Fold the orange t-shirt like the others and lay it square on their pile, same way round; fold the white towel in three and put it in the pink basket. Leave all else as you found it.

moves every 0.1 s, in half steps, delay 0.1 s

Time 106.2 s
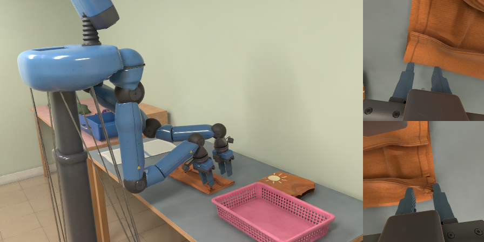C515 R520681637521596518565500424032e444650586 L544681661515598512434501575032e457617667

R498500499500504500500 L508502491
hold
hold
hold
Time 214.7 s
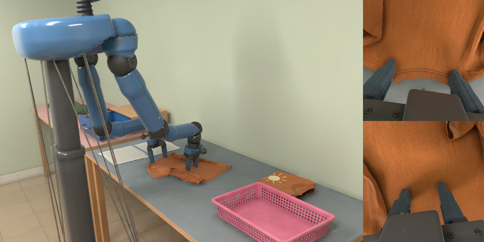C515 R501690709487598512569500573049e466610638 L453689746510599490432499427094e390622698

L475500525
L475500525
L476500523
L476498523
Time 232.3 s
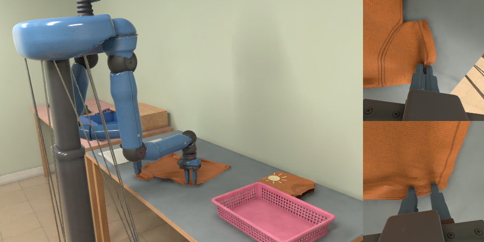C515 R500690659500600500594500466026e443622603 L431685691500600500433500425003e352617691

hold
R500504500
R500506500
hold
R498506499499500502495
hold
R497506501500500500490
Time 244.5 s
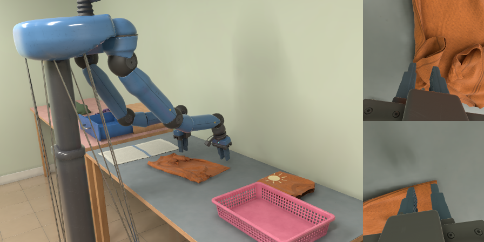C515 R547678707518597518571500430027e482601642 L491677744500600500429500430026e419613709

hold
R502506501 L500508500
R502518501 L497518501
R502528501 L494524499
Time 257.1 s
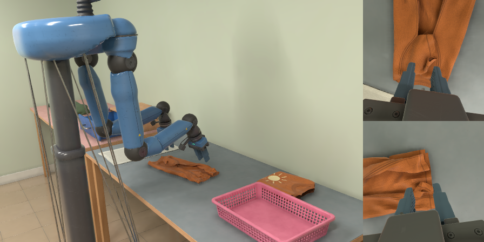C515 R517665675526593526571499429034e445622605 L471665725507599507427510432030e393622695

R475504553492500509500 L474506547495498504500
R472504565491500511484 L469508558494498506500
R470504568491500511500 L465510561494496506488
R469504566491500511496 L465508558494496506487
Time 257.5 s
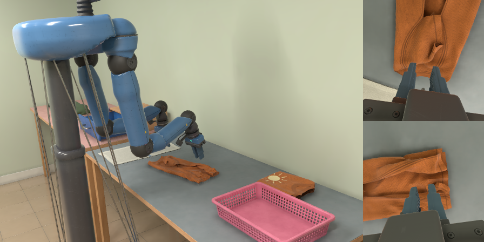C515 R511666688519596519571500429018e451621614 L465666736503600503428504430017e394622697

R474504554492500509500 L471506548495498504500
R482502541494500506500 L480504537497498505500
R489500522 L489502519
R496500507499500502500
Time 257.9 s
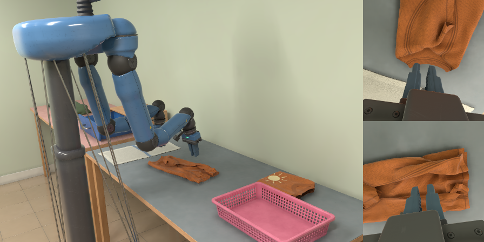C515 R507666698515598515571500429014e455619622 L460668745500600500429500429014e395621700

hold
R501498498
L500498500
hold
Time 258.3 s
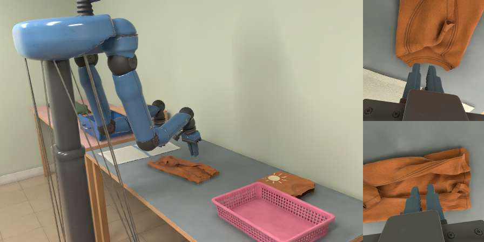C515 R507666698514598514571500429014e455619623 L460668744500600500429500429014e395621700

R500504500 L500504500
R500516500e500516500 L500516500e498516499
R500534500e500534500 L500532500e500534500
R500546500e500544500 L500546500e498544499
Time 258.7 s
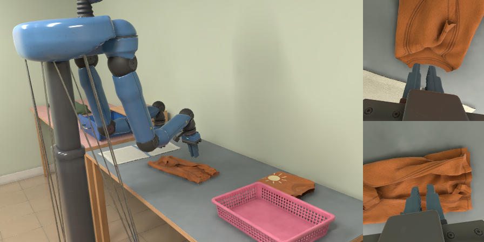C515 R507671698515598514571500429014e455622623 L460672744500600500429500429014e395625700

R500552500e498544499 L500552500e498544499
R500548500e500542500 L500548500e498542499
R500540500e500540500 L500540500e498540499
R500536500e500540500 L500538500e500540500
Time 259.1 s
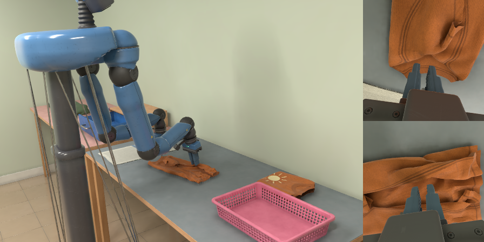C515 R507681698514598514571500429014e455631623 L460682744500600500429500429014e395634700

R498530499e500540500 L498530499e500540500
R500516500e500530500 L500516500e500530500
hold
L500498500
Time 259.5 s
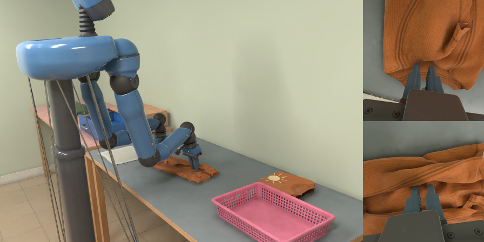C515 R507685698515598514571500429014e455637623 L460686744500600500429500429014e395640700

hold
hold
R501506498 L500508500
R501514498 L500514500
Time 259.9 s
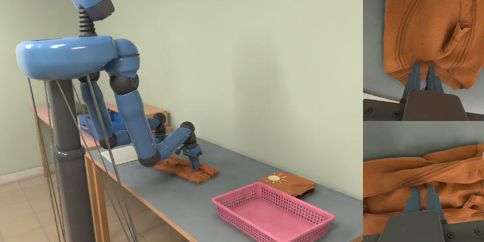C515 R507686698515598514571500429014e455637623 L460687744500600500429500429014e395640700

R500516500 L501516498
R500516500 L501514498
L500508500
hold
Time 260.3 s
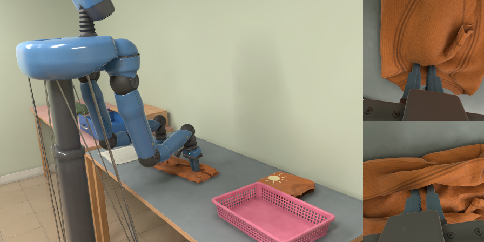C515 R507689698514598514571500429014e455637623 L460690744500600500429500429014e395640699

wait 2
R500502500 L500500500
L500502500
L500504500
R500502500 L500504500
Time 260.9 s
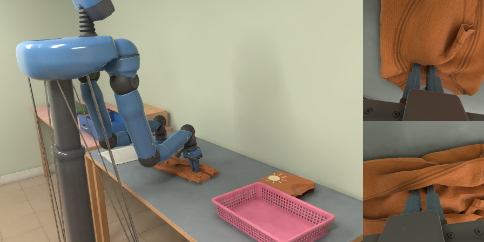C515 R507689698515598514571500429014e455637623 L460690744500600500429500429013e395640699

L500504500
hold
R503502502 L502504501
R508502502 L506504501
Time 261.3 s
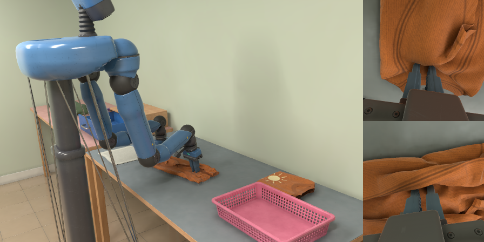C515 R507689698515598514571500429014e455637623 L460690744500600500429500429013e395640700

R512500503 L512504503
R517500503 L518504504500502500500
R521502504501502498500 L525504506
R525500506 L529504506
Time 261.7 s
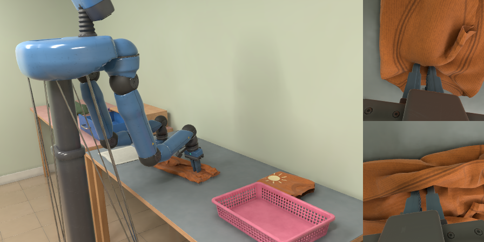C515 R510689698515598514570500429014e456637624 L462690745500600500429500430013e396640701

R529500506500502500500 L533504508499502502500
R535500508 L539504510
R538498507500502500500 L543504510500502500500
R538498507500502500500 L543504510500502500500
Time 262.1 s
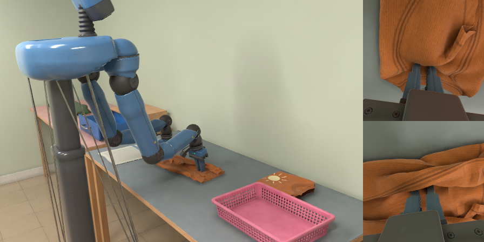C515 R517689699515598514569500428014e461635628 L471690747500600500428500430013e404637705

R538498507500502500500 L543504510500502500500
R537498509500502500500 L543502510500502500500
R538500507500502500500 L541502509500504500500
R538498507500502500500 L541504509
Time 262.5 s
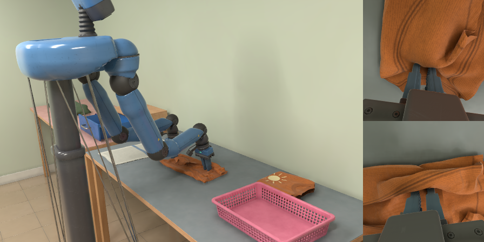C515 R525689701515598514568500427014e466632631 L480690749500600500427500432013e412634709

R538498507 L543504510
R538498507500502500500 L543502510500502500500
R538498507 L543502510
R538498507501502498500 L543502510500502500500
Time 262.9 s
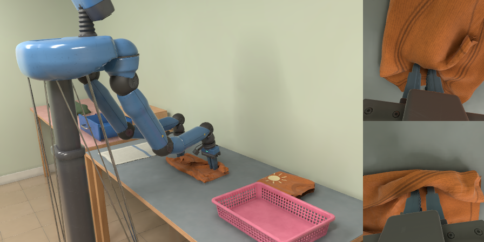C515 R533689702515598514567500426014e472628635 L489690751500600500426500433013e420630712

R538498507501502498500 L541502509500502500500
R536498506500502500500 L541502509500502500500
R535498508500502500500 L541502509500502500500
R538498507500502500500 L542502512500502500500
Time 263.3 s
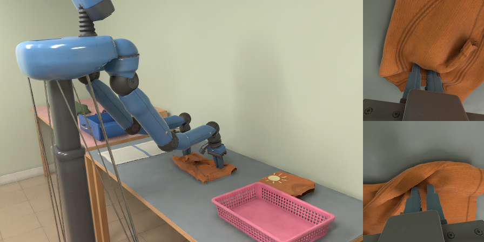C515 R542688704516598514566500425014e478624639 L498690753500600500425500434013e429624716

R538500507500502500500 L540502511500502500500
R533502508500502500500 L535502508500502500500
R526502507 L529502506
R521498504500502500500 L525502506500502500500
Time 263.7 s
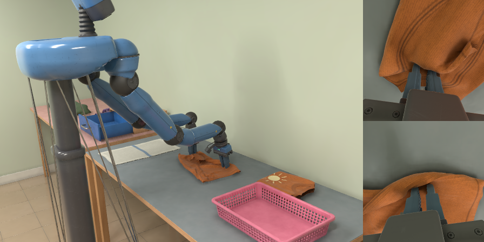C515 R549689705516598514565500424014e484618643 L506690755500600500424500435013e437617719

R518498502 L520502505
R515500502 L514502504
R510502504 L511502502
R503502502 L504502500
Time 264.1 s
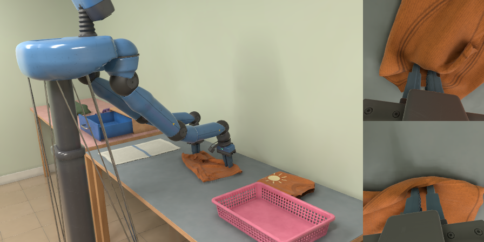C515 R553689706516598514564500424014e487615644 L510690756500600500423500436013e441613721

hold
hold
hold
hold
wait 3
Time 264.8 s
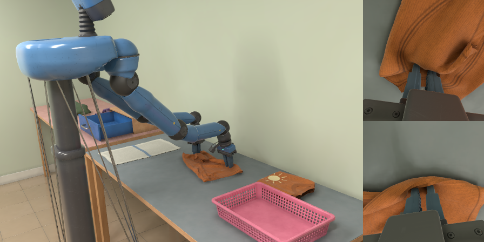C515 R553689706516598514564500424014e487615644 L510690756500600500423500436013e441613721

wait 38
R500496500 L500498500
R498492499 L500494500500500500503
R498490499 L500490500
R497486501498498499503 L497486501
R496482500498496499500 L497482501
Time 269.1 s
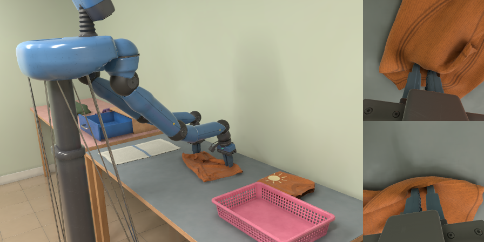C515 R553687706516598514564500424014e486616644 L510689756500600500423500436016e441613721

R497480498 L498480499
R498478496500498500500 L500478500
R496476495498496499500 L500476500500500500504
R496476495498490499500 L500474500501502498500
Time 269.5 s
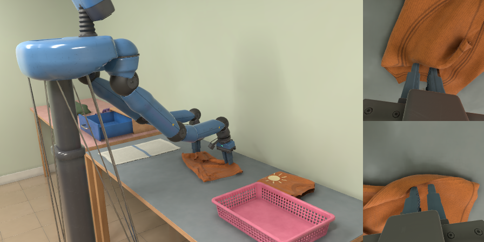C515 R552682706516598513566499425017e485617643 L510684756500600500423500436020e439614720

R498476496497482498504 L501472498502504497503
R502474492495474497500 L504470493502506497500
R505474489494468499500 L505468489502510497500
R508474484494466499500 L508468484503510495500
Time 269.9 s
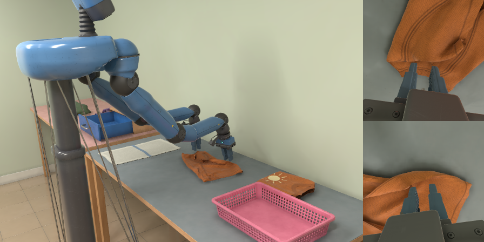C515 R552677704516598513577496437021e485618642 L511678756502600501421503439023e438617719

R510474480495466497504 L511470481506510494505
R511478478492466498500 L513470480505510496500
R513480480492466498500 L513474480503510495500
R514482481494466499500 L513478480503510495500
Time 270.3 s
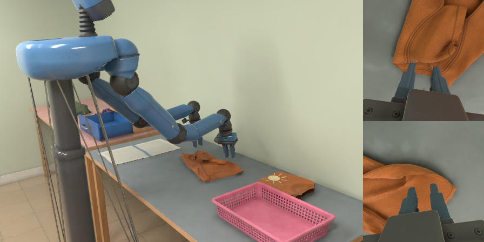C515 R554672700514598512590492456025e486618641 L513672752506600504417507444028e437618716

R511486481494466499500 L513482480503510495500
R511490481493468500500 L514484481503512495500
R510490483492468502500 L511488481502512497503
R510490483492468502500 L511490481502512497500
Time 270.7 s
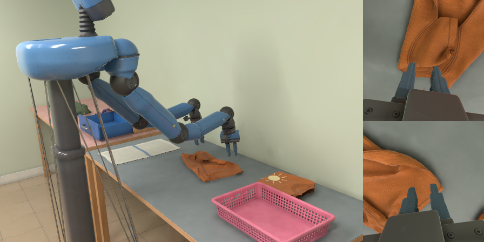C515 R557669696512599510598490484025e489616640 L516668747511599506413512453028e437620713

R511492481493468503500 L514490481502512497504
R511494481493468503500 L514490481500510496500
R512494484492470502500 L514490481499510497500
R509496485492472502500 L511494481501510498500
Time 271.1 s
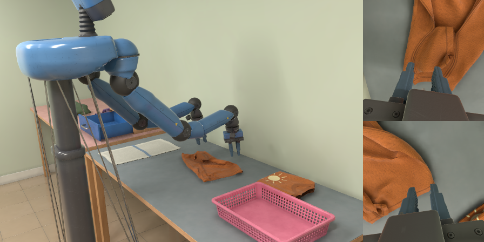C515 R560668692508599507599492509025e492614640 L519665743514599506410515460032e437620711

R509498485495476501500 L509496485502508497500
R507496488497480501500 L508498486501508498500
R506496490497484501500 L507498488501506498500
R504500493497488501500 L505498491499504497500
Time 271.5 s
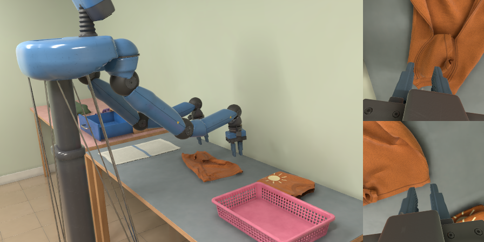C515 R562667689506600504596494527025e494612639 L521665740516599506407517466032e438620710

R503500495497490501500 L503500495
L502500497500502500500
L501498498
hold
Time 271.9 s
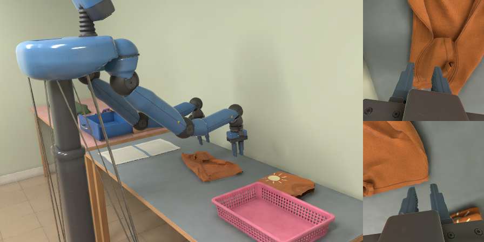C515 R562667688505600503594494532025e495612640 L522665739517598506407517468032e438620710

hold
R500500500 L500500500
R500510500e502508501 L500510500e500510500
R500526500e502526501 L500526500e500528500
R498540499e500540500 L500540500e498542499
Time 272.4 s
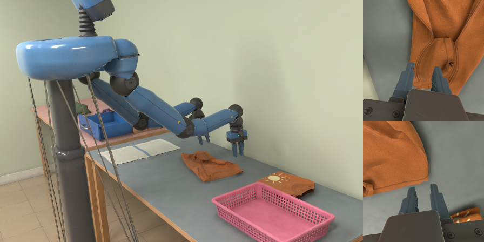C515 R562669688505600503595494532025e495614640 L522666739517598506407518468032e438622710

R500544500e500542500 L500544500e498544499
R500538500e502540501 L500538500e500542500
R500524500e502530501 L500526500e500530500
hold
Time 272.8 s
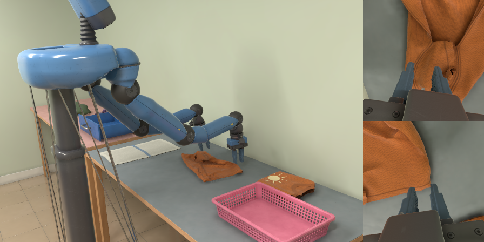C515 R562678688505600503595495532025e495623640 L522676739516598506407517468032e438631710

R498500499
hold
hold
hold
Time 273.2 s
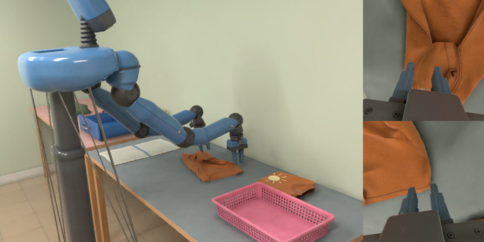C515 R562678688505600503595494532025e495623640 L522676739517598506407518468032e438631710

R499508502499500502500
R499516502498500503500
R498524503498500503500
R496528502498500503500
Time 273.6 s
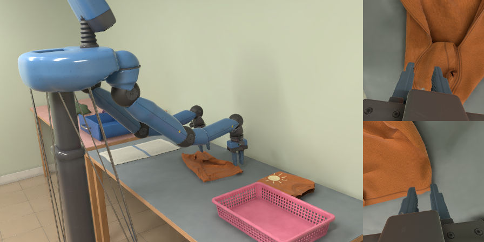C515 R562681688503600502595496532025e496622640 L522676739517598506407517468032e438631710

R496530502498500503500
R496530502498500503500
R496524502498500503500
R496518502
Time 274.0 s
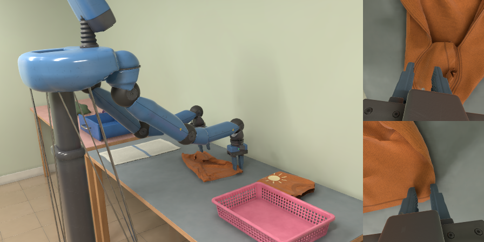C515 R561687689501600500595499532025e497619642 L522676739517598506407517468032e438631710

R497510501
hold
hold
hold
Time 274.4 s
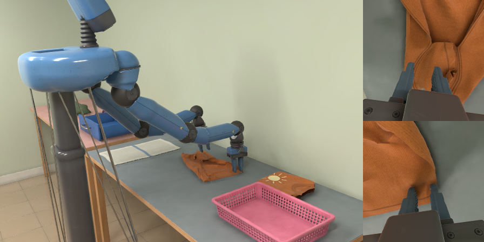C515 R561689689500600500595500532025e497619642 L522676739517598506407517468032e438631710

R500502500
R500504500
hold
R500504500
hold
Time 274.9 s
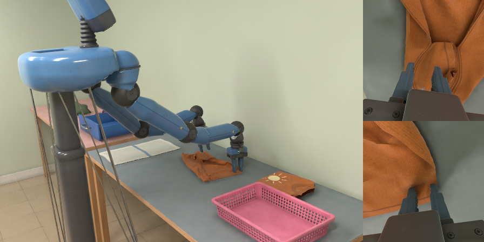C515 R561690689500600500595500532025e498618642 L522676739517598506407517468032e438631710

R498504499
hold
R500506500
hold
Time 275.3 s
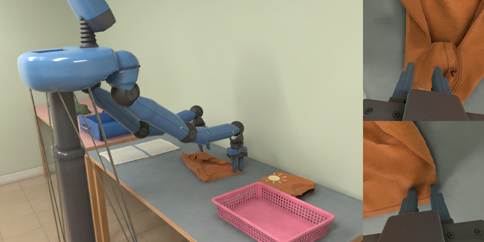C515 R561690689500600500595500532025e497618642 L522676739517598506407518468032e438631710

hold
R498506499499500502495
hold
R497506498499500502490
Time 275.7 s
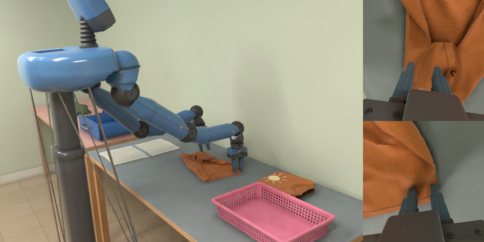C515 R561690689500600500595500532025e498618643 L522676739517598506407518468032e438631710

R497506498500500500490
R495506497
hold
R494506499499500502490
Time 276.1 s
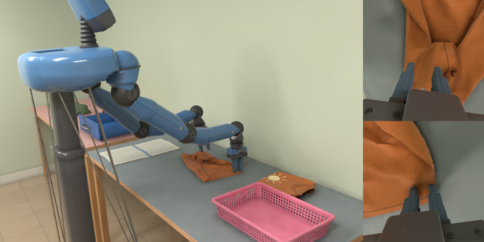C515 R561690689501600500595499532015e497619642 L522676739517598506407518468032e438631710

R494508499
R492508498499500502495
R490508496499500502495
R490508496
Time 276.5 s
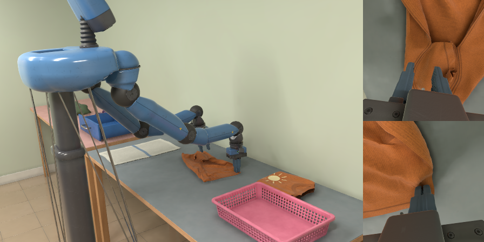C515 R560690689500600500595500532002e496620642 L522676739517598506407518468032e438631710

R493508496
hold
hold
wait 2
R497500498500500500500
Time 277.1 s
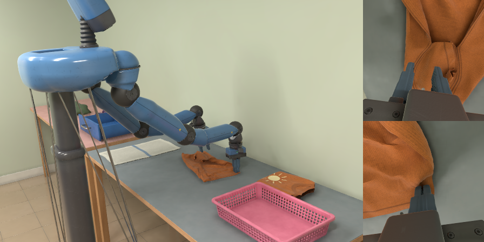C515 R559690689500600500595500532002e496621642 L522676739517598506407518468032e438631710

R496494495
R498488496501500498500
R498482496503498495500
R494478494505498489500
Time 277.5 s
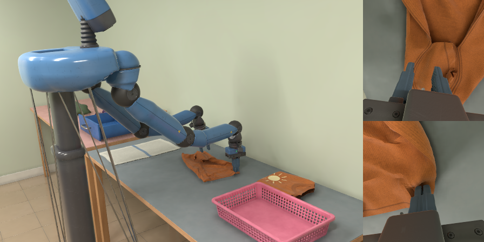C515 R559687688502600501595498533002e493624640 L522676739517598506407517468032e438631710

R491476492505500484500
R486472489504500482500
R482474487506500478500
R476484485508500475500
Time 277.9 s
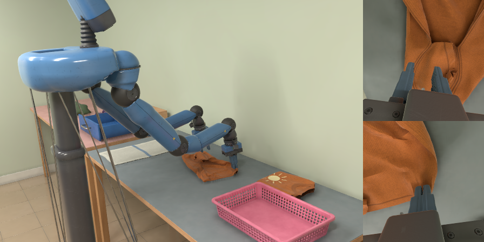C515 R556682686516599506593483532002e484634634 L522676739517598505407517468032e438631710

R472492485508500475500
R469498486509500473500
R465502484509500473500
R467506485507500476500
